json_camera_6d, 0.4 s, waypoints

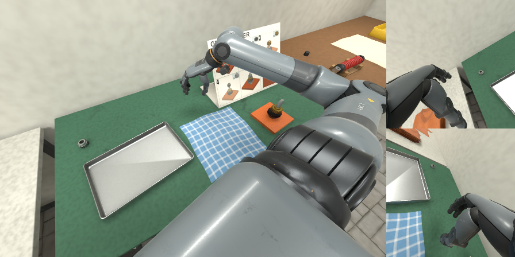R 9 -151 621, 0 59 80, -98 -17 13, 52, tips 17 12 123, 27 81 125, 6 81 124, -16 81 121. L -442 74 248, 0 60 80, 65 61 -45, 96, tips 17 13 122, 29 -106 123, 6 -107 125, -18 -107 121. Base. Camera 1377, 0 -60 -80
{"right": {"position": [0.009, -0.151, 0.621], "rotation": [-0.209, 0.787, -0.581, -0.978, -0.166, 0.127], "gripper": 0.052, "thumb": [0.017, 0.012, 0.123], "index": [0.027, 0.081, 0.125], "middle": [0.006, 0.081, 0.124], "ring": [-0.016, 0.081, 0.121]}, "left": {"position": [-0.442, 0.074, 0.248], "rotation": [0.763, -0.518, 0.387, 0.647, 0.613, -0.455], "gripper": 0.096, "thumb": [0.017, 0.013, 0.122], "index": [0.029, -0.106, 0.123], "middle": [0.006, -0.107, 0.125], "ring": [-0.018, -0.107, 0.121]}, "base": [0.000, 0.000, 0.000]}

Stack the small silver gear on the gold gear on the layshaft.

{"right": {"position": [-0.135, -0.103, 0.610], "rotation": [-0.210, 0.788, -0.579, -0.978, -0.170, 0.124], "gripper": 0.052, "thumb": [0.016, 0.012, 0.123], "index": [0.027, 0.081, 0.125], "middle": [0.006, 0.081, 0.124], "ring": [-0.016, 0.081, 0.121]}, "left": {"position": [-0.442, 0.074, 0.248], "rotation": [0.763, -0.519, 0.386, 0.647, 0.612, -0.455], "gripper": 0.096, "thumb": [0.017, 0.013, 0.122], "index": [0.029, -0.106, 0.123], "middle": [0.006, -0.107, 0.125], "ring": [-0.018, -0.107, 0.121]}, "base": [0.000, 0.000, 0.000]}
